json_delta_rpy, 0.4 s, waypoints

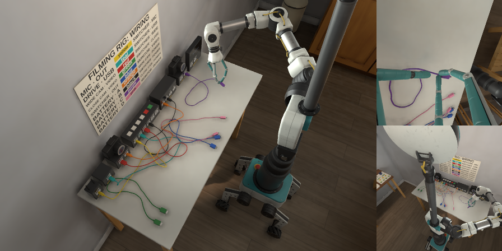R 501 -222 75, -33 15 -93, -84 40 36, 15, tips 0 -29 167, 7 1 199, -6 2 199. Base. Camera 146 858 1367, 25 -47 -85, -88 -47 0

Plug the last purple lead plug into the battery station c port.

{"arm": {"position": {"x": 0.4, "y": 191.4, "z": 0.0}, "rotation": {"roll": 0.4, "pitch": 0.5, "yaw": 21.8}, "grip": 0.16, "thumb": {"thumb_x": 0.0, "thumb_y": 0.0, "thumb_z": -0.1}, "index": {"index_x": -22.9, "index_y": -3.0, "index_z": -9.0}, "middle": {"middle_x": 23.5, "middle_y": -3.7, "middle_z": -9.2}}, "base": {"forward": 0.0, "left": -0.2, "turn_left": 0.0}}
